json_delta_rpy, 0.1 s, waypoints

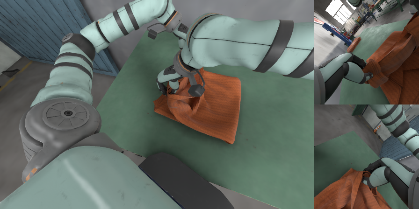R 346 189 141, 2 -9 -100, -22 97 -9, 1, tips 14 34 103, 19 47 105, 4 48 104. L 530 223 141, 3 -14 -99, -22 97 -14, 2, tips 14 -34 103, 18 -49 105, 3 -49 105. Base. Head 38 50. Camera 166 50 467, 32 39 -86, 60 -79 -14

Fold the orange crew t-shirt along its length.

{"right": {"position": {"x": -1.1, "y": 9.6, "z": -20.1}, "rotation": {"roll": 1.1, "pitch": 0.0, "yaw": 0.0}, "grip": 0.00, "thumb": {"thumb_x": 1.0, "thumb_y": 18.2, "thumb_z": -8.1}, "index": {"index_x": -2.5, "index_y": -11.6, "index_z": -5.4}, "middle": {"middle_x": 0.1, "middle_y": -5.6, "middle_z": -2.4}}, "left": {"position": {"x": -1.0, "y": 10.1, "z": -20.3}, "rotation": {"roll": -0.9, "pitch": -0.5, "yaw": -0.1}, "grip": 0.00, "thumb": {"thumb_x": 1.5, "thumb_y": -16.2, "thumb_z": -7.1}, "index": {"index_x": -1.1, "index_y": 12.4, "index_z": -4.9}, "middle": {"middle_x": 0.4, "middle_y": 7.1, "middle_z": -3.3}}, "base": {"forward": 0.0, "left": -0.1, "turn_left": 0.0}, "head": {"pan": -0.2, "tilt": -0.1}}
